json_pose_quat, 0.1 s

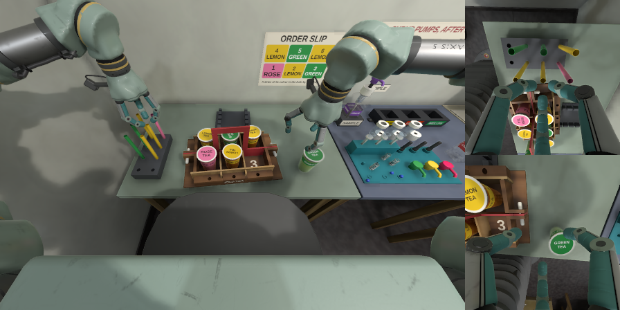R 434 -222 156, 10 1 -99, -41 -91 -5, 77, tips 0 -46 146, 40 23 146, -41 24 146. L 480 274 180, 0 0 -100, 86 51 0, 22, tips 0 19 147, 17 -10 147, -16 -9 146. Base. Head 0 54. Camera 99 0 512, 58 0 -81, 0 -100 0
{"right": {"position": [0.434, -0.222, 0.156], "rotation": [0.015, -0.976, 0.213, -0.048], "gripper": 0.077, "thumb": [0.000, -0.046, 0.146], "index": [0.040, 0.023, 0.146], "middle": [-0.041, 0.024, 0.146]}, "left": {"position": [0.480, 0.274, 0.180], "rotation": [0.001, -0.495, -0.869, 0.000], "gripper": 0.022, "thumb": [0.000, 0.019, 0.147], "index": [0.017, -0.010, 0.147], "middle": [-0.016, -0.009, 0.146]}, "base": [0.000, 0.000, 0.000], "head": [0.000, 0.942]}

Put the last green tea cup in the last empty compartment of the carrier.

{"right": {"position": [0.413, -0.269, 0.138], "rotation": [0.018, -0.975, 0.212, -0.061], "gripper": 0.078, "index": [0.040, 0.023, 0.147]}, "left": {"position": [0.479, 0.274, 0.180], "gripper": 0.023, "thumb": [0.000, 0.019, 0.146], "middle": [-0.017, -0.009, 0.146]}}
